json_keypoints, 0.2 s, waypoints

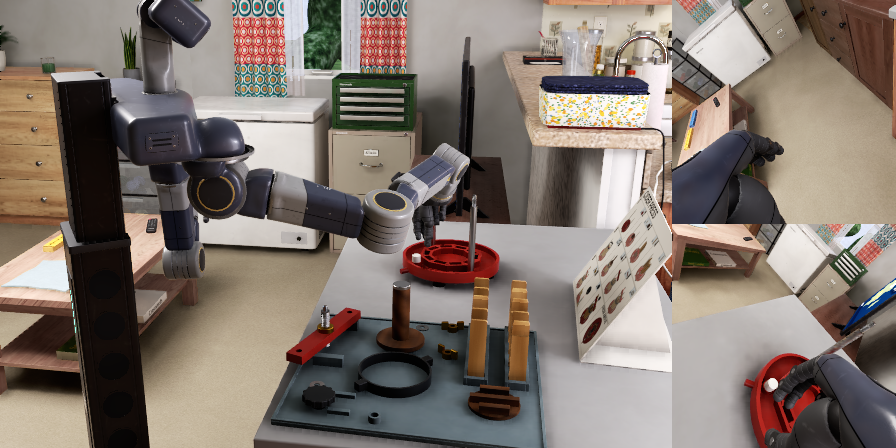R 606 -61 131, 1 2 -100, 27 96 2, 29, tips 15 25 125, 24 68 125, 6 69 125, -10 41 66, -21 40 59. L 238 450 95, 0 -9 -100, -48 -87 9, 96, tips 15 12 123, 21 -106 124, 4 -106 125, -13 -107 122, -28 -104 102. Base. Camera -268 -1464 715, 40 86 -32, 91 -42 -1
{"right": {"points": [604.1, -62.7, 251.0, 599.2, -84.1, 130.5, 612.5, -37.3, 131.5], "thumb": [14.9, 24.8, 124.7], "index": [24.0, 68.2, 125.3], "middle": [6.4, 68.8, 125.2], "ring": [-9.8, 40.7, 66.2], "little": [-21.1, 39.6, 59.1]}, "left": {"points": [238.2, 461.0, 214.1, 210.0, 398.9, 99.6, 265.3, 500.3, 89.7], "thumb": [15.1, 12.0, 123.1], "index": [21.1, -105.7, 124.2], "middle": [4.0, -106.2, 125.3], "ring": [-12.5, -106.9, 121.5], "little": [-28.1, -104.4, 102.2]}, "base": [0.0, 0.0, 0.000]}

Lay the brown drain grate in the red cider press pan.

{"right": {"points": [587.7, -113.1, 257.3, 582.4, -132.4, 136.7, 596.7, -88.0, 138.0], "thumb": [14.9, 26.8, 124.7], "index": [24.1, 68.0, 125.3], "middle": [6.4, 68.0, 125.2], "ring": [-9.9, 40.7, 66.4], "little": [-20.8, 39.6, 59.1]}, "left": {"points": [238.3, 460.9, 213.9, 210.1, 399.0, 99.2, 265.5, 500.5, 89.5]}, "base": [-0.2, 0.0, 0.000]}
